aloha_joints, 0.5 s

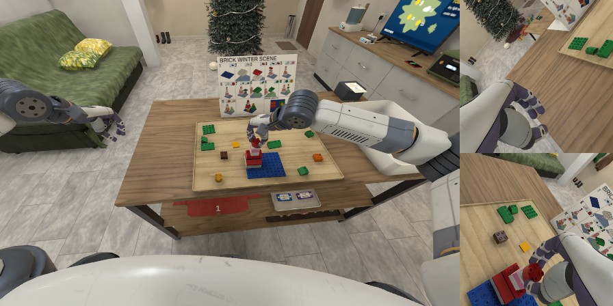R joints 81 41 -83 114 63 -63 37, 522 -57 946, 0 0 -100, 77 64 0, 24, tips 15 28 125, 24 66 125, 6 67 125, -10 43 56, -22 42 51. L joints 62 95 -59 116 84 -56 15, 468 429 991, 0 0 -100, -99 17 0, 16, tips 15 -31 124, 24 -62 126, 6 -62 125, -10 -40 66, -22 -39 60. Torso joints 659. Base. Head 5 51. Camera 124 6 1365, 62 6 -78, 9 -100 0
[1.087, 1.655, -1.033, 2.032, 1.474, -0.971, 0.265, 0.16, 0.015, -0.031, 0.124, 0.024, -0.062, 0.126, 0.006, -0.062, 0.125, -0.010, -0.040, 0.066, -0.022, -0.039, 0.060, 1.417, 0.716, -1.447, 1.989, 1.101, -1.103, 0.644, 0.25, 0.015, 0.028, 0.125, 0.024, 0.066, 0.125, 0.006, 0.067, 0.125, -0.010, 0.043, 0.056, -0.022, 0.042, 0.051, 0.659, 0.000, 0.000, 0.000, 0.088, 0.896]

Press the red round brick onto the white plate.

[1.087, 1.647, -1.033, 2.025, 1.472, -0.974, 0.263, 0.16, 0.015, -0.032, 0.124, 0.024, -0.062, 0.126, 0.006, -0.063, 0.126, -0.010, -0.040, 0.066, -0.021, -0.039, 0.060, 1.385, 0.713, -1.462, 1.982, 1.063, -1.082, 0.651, 0.10, 0.017, 0.045, 0.120, 0.023, 0.058, 0.123, 0.006, 0.059, 0.122, -0.010, 0.043, 0.056, -0.022, 0.042, 0.051, 0.659, 0.000, 0.000, 0.000, 0.089, 0.896]
